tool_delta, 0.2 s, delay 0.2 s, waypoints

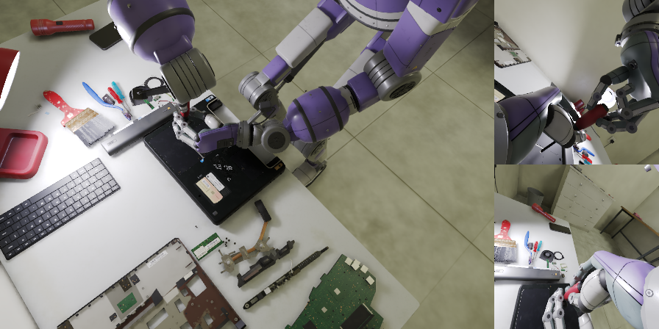R -91 631 468, -1 100 -3, -15 3 99, 12, tips 16 35 123, 23 60 125, 5 63 124, -10 42 56. L -101 681 470, -80 2 60, 60 5 80, 10, tips 16 -30 125, 21 -54 126, 4 -55 125, -10 -35 99. Base. Camera 788, 7 89 45, 100 -8 0

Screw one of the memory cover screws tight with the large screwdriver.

R502502504501499563488t501523490i498488496m500486494r500500500 L500500500500500500501i500500500m500500500r500500500 B500500500
